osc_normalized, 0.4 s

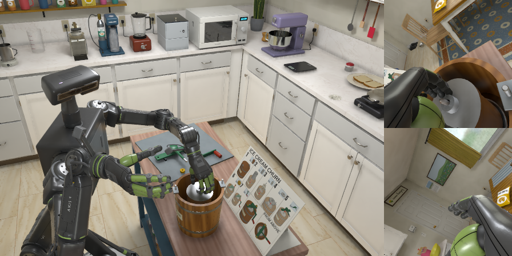R 408 -438 1455, 95 26 15, 27 -96 -4, 96, tips 15 -12 123, 21 106 124, 4 106 125, -13 107 122, -28 104 102. L 502 -25 1002, 3 -1 -100, -54 84 -3, 58, tips 15 -4 125, 21 -74 125, 4 -80 124, -13 -89 121, -28 -91 109. Base. Camera 489 -1047 1946, -1 84 -54, 100 3 1

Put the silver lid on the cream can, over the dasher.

[0.003, -0.002, -0.001, 0.000, 0.000, 0.000, -1.00, 0.000, 0.000, 0.000, 0.000, 0.000, 0.000, 0.000, 0.000, 0.000, 0.000, 0.000, 0.000, 0.000, 0.000, 0.000, 0.008, 0.002, 0.177, -0.010, -0.002, 0.006, -0.45, -0.008, 0.106, -0.016, 0.001, -0.126, 0.004, -0.002, -0.062, 0.007, 0.000, 0.000, 0.004, 0.006, -0.002, -0.001, 0.000, 0.000, 0.000]
